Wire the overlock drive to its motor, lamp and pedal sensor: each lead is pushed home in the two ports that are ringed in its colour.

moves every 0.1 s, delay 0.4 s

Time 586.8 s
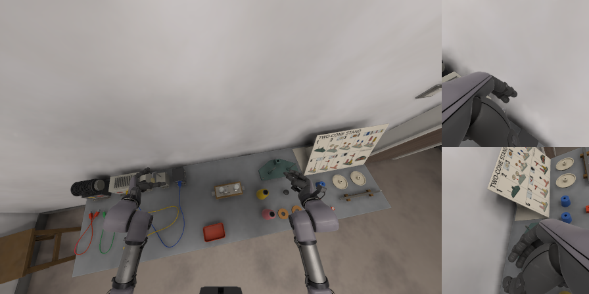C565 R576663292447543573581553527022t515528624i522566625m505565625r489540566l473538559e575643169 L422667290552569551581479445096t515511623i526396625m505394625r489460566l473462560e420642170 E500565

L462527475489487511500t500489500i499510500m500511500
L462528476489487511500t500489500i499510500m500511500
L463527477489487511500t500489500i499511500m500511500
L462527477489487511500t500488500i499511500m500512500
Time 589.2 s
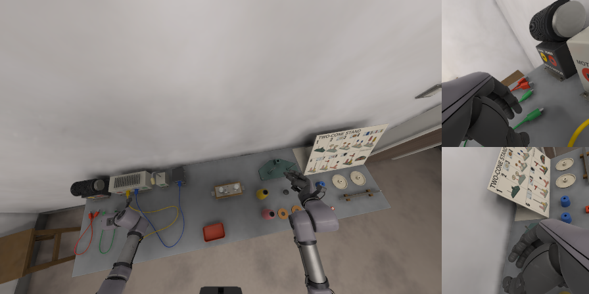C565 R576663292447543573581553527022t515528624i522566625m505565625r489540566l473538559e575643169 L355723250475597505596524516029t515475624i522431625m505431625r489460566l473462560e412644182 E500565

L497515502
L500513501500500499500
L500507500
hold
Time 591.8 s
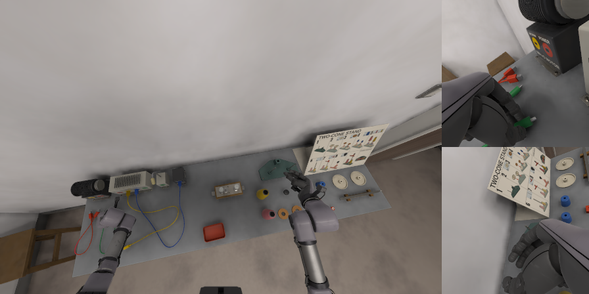C565 R576663292447543573580553527022t515528624i522566625m505565625r489540566l473538559e575643169 L348731252495600509598503518005t514466624i521446626m505447625r489460563l473462557e403642188 E500565

L503459501503499495500t506462481r500499497l500499498
L517462504504498492500
L533470508505498489500
L544484511505498489500i498522489r500499499l500499498
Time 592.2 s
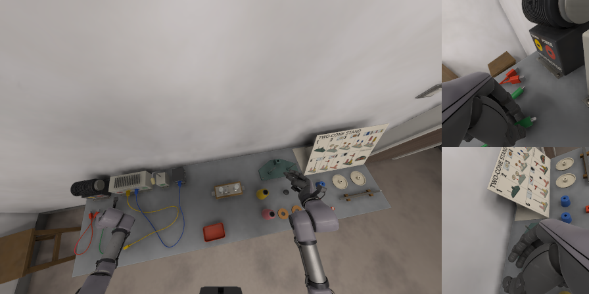C565 R576663292447543573581553527022t515528624i522566625m505565625r489540566l473538559e575643169 L348727252496599509598502519005t514466624i521446626m505446625r489460559l473462555e401640185 E500565

L549496512505498489500
L552502512505497489500
L552502513505497490500
L551502513506498490500
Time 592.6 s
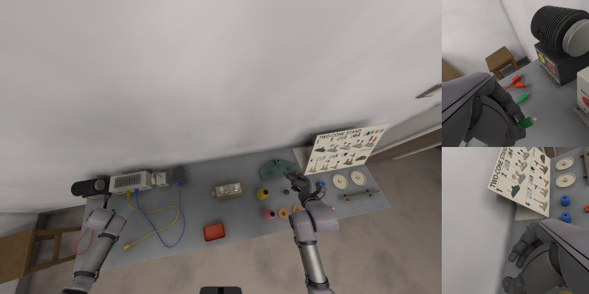C565 R576663292447543573580553527022t515528624i522566625m505565625r489540566l473538559e575643169 L355712254507599515597490521005t514466624i521446626m505446625r488459556l473461553e390630177 E500565

L550503512506498490500
L550503512505498490500
L551503513505498489500
L548505513505497490500
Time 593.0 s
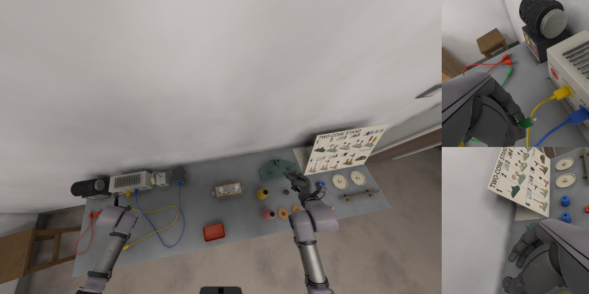C565 R576663292447543573581553527022t515528624i522566625m505565625r489540566l473538559e575643169 L377711259521595523594474524005t513466624i521446626m505446625r488458556l472461551e400636175 E500565

L543507514505497491500
L532514516505498491500
L519519518504499492500
L506520515502499495500
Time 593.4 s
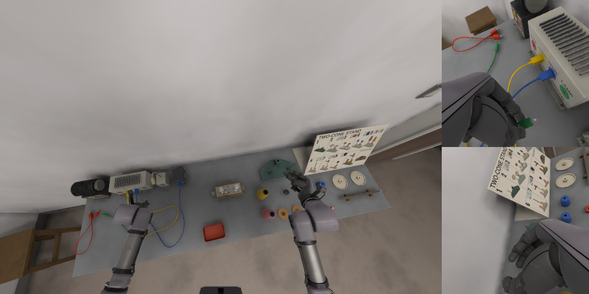C565 R576663292447543573581553527022t515528624i522566625m505565625r489540566l473538559e575643169 L399712264533589531588459524005t513466624i521446626m505446625r488458556l472461551e416643175 E500565

L500515511501499497500
L499509506
L499503502501500500500
hold
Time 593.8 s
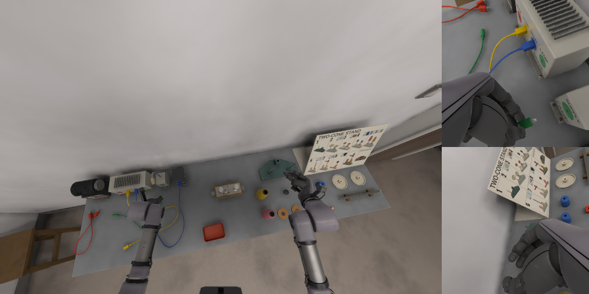C565 R576663292447543573581553527022t515528624i522566625m505565625r489540566l473538559e575643169 L414717271543582538581446523005t513466624i521446626m505446625r488458556l472461551e428648179 E500565

L500500499
hold
hold
L499499505495502499500
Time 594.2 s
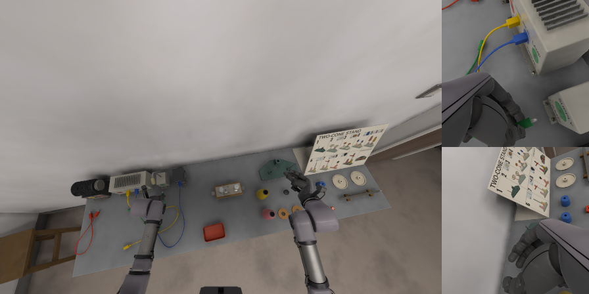C565 R576663292447543573581553527022t515528624i522566625m505565625r489540566l473538559e575643169 L414721275545580539579444523005t513466624i521446626m505446625r488458556l472461551e428649183 E500565

L498499512490503498500
L496499519487505497500
L496499520486505497500
L496499517489504498500
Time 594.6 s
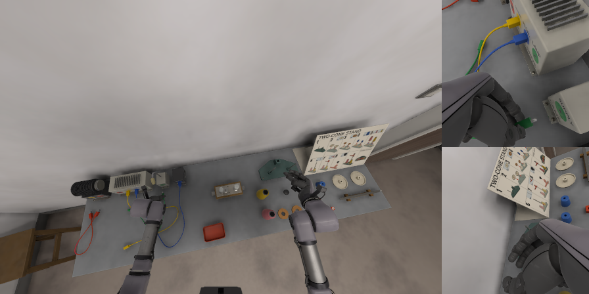C565 R576663292447543573581553527022t515528624i522566625m505565625r489540566l473538559e575643169 L414721274545580539580444523005t513466624i521446626m505446625r488458556l472461551e428649182 E500565

L498499514494502499500
L499500508
L500500502499500500500
L500500500
